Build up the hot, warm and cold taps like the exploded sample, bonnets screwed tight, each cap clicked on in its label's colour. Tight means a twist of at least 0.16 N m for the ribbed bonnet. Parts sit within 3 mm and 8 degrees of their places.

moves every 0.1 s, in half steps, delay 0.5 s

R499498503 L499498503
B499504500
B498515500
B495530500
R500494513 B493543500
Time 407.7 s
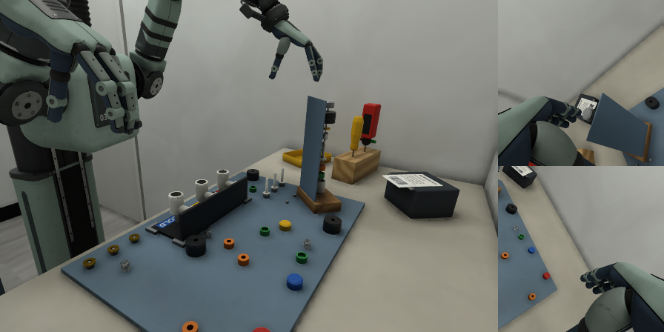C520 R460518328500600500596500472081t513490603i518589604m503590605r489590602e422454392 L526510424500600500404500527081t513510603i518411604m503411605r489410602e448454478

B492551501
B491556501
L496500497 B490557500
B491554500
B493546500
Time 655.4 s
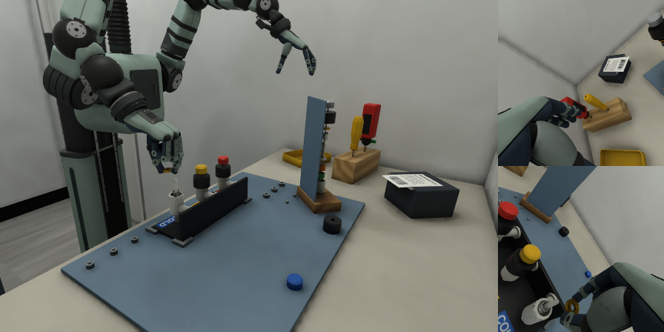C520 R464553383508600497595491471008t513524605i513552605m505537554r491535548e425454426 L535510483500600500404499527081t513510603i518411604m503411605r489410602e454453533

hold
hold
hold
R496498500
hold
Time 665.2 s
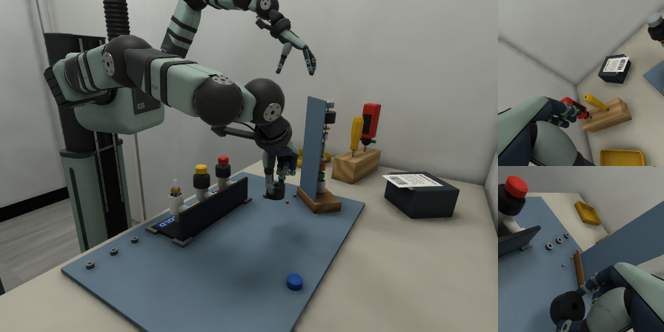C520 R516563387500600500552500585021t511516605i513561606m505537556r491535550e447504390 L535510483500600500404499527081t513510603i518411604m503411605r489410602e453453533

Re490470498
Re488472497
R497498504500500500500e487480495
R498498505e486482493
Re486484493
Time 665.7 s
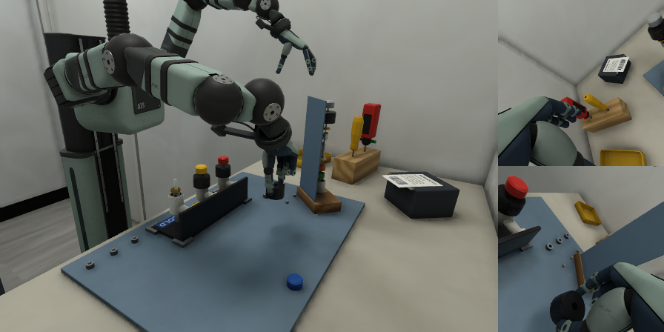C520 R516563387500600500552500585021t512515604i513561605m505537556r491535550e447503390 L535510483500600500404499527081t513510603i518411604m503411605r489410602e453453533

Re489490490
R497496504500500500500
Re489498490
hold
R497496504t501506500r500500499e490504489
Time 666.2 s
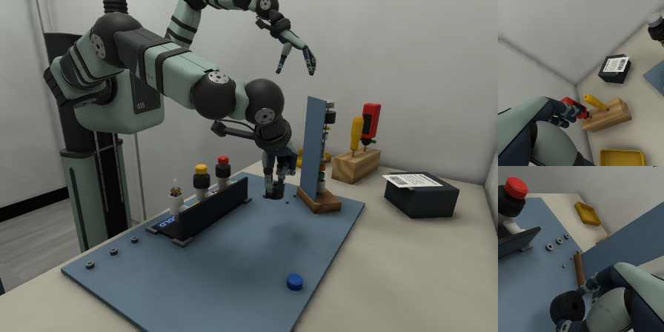C520 R516563387500600500552500585021t512515604i513561605m505537557r491535550e443495389 L535510483499600500404499527081t513510603i518411604m503411605r489410602e453453533

Rt501505500
R493496503500494500500
R481492502500480500500
R472490502500468500500
R470488501499464498500
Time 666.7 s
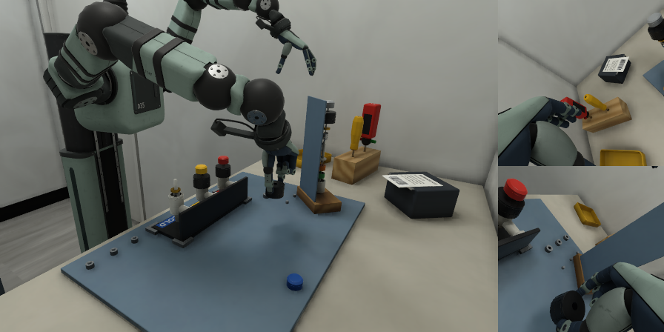C520 R516563387500600500552500585021t512515604i513561605m505537557r491535550e440492387 L535510483499600500404499527081t513510603i518411604m503411605r489410602e453453533

R468488502500462500500
R468488502500462500500
R468490502498464501500
R470488501498464501500
R468490502500462500500
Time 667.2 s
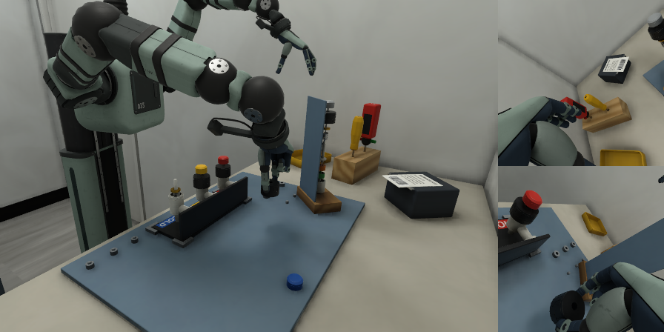C520 R513562387500600500540500591021t513515605i513561605m505537557r491535550e438493386 L535510483499600500404499527081t513510603i518411604m503411605r489410602e453453533

R468490502500462500500e509496509
R468488502500464500500
R469488504500464500500t500506499i501495499
R469490504499462503500
R468490502499462503500
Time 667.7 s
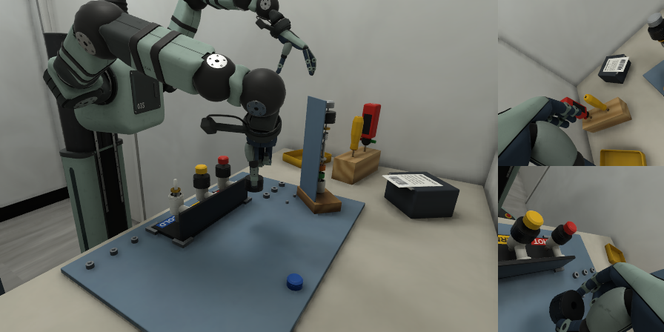C520 R505559387500600500506500600021t513516605i513561605m505537557r491535550e439492387 L535510483500600500404499527081t513510603i518411604m503411605r489410602e453453533

R470490501500464500500
R468490502500464500500
R468490502498464501500
R468490502498462501500
R469490504500464500500
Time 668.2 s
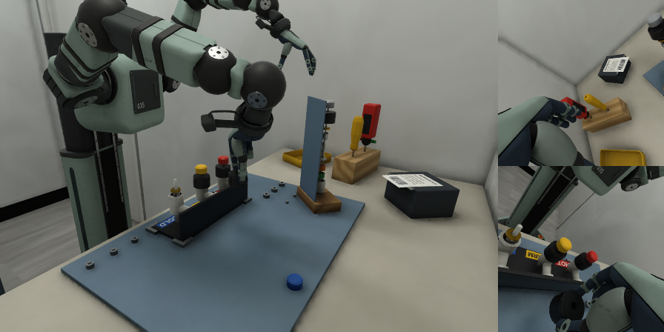C520 R496557387500600500470500596020t512516604i513561605m505537557r491535550e440489389 L535510483500600500404499527081t513510603i518411604m503411605r489410602e453453533

R469492504500464500500
R470492501500464500500
R470492501500464500500
R468492502498462501500
R468492502498462501500
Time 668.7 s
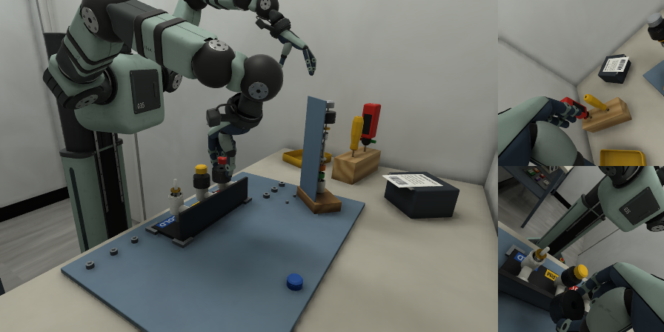C520 R488554386500600500439500579020t512516604i513561605m505537557r491535550e440484393 L535510483500600500404499527081t513510603i518411604m503411605r489410602e453453533

R468492502500464500500
R468494502501464502500
R465496501498466501500
R456496501498476501500
R454498502501486502500
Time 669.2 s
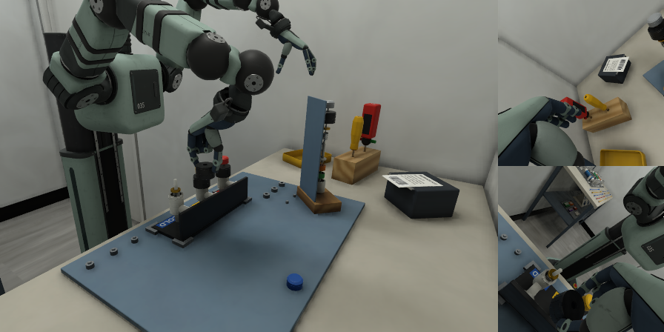C520 R480553386500600500415500553020t512516604i513561605m505537557r491535550e441478400 L535510483500600500404499527081t513510603i518411604m503411605r489410602e453453533

R462502500e513496541
R476506500500500500500e508498525
R487502502
hold
hold
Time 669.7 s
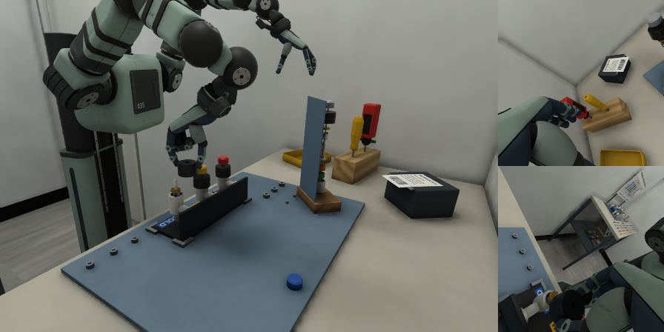C520 R471551386500600500403500525020t512516604i513561605m505537557r491535550e446474414 L535510483499600500404499527081t513510603i518411604m503411605r489410602e453453533

hold
hold
hold
R497500499t502505500i500495500
hold
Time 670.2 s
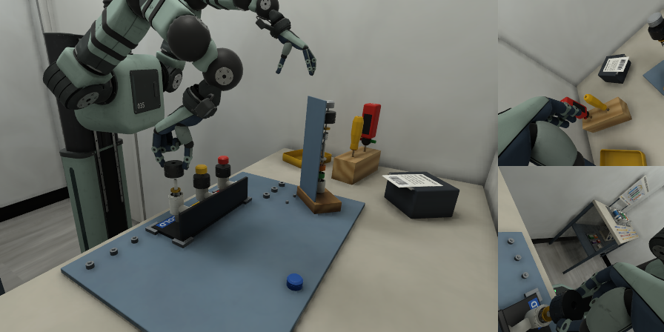C520 R465552386500600500403500522020t512516604i513561605m505537557r491535550e448473421 L535510483499600500404499527081t513510603i518411604m503411605r489410602e454453533

hold
R498498501t500505499i500495499
Rt499504499i500496499r500500501
hold
R498510505
R497524508
R498528505t500505499i500495499
R497522504
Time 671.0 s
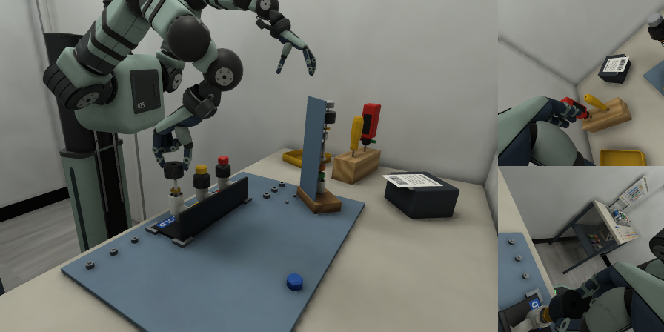C520 R465552385500600500403500523020t514516605i513561606m505537557r491535550e448473421 L535510483499600500404499527081t513510603i518411604m503411605r489410602e454453533

R496518502i501495499
R496514502
R498512501
R498514501
R498516501
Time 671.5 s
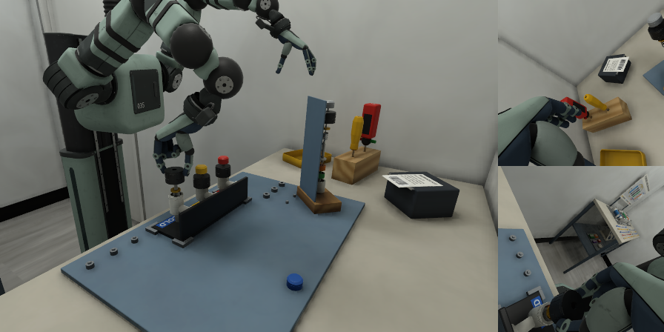C520 R466556386500600500403500522021t513516604i512561605m505537557r491535550e451476423 L535510483500600500404499527081t513510603i518411604m503411605r489410602e454453533

R498514501
R496510502
R497506504
hold
hold
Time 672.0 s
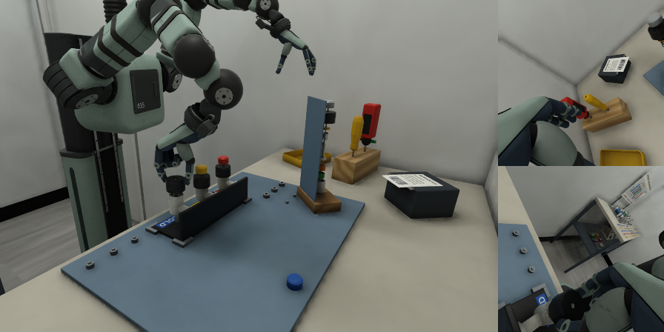C520 R465561386500600500403500522021t513516604i513561605m505537557r491535550e453479424 L535510483500600500404499527081t513510603i518411604m503411605r489410602e454453533

R498498501
hold
hold
R497498499
R498500496500502500500i500496500
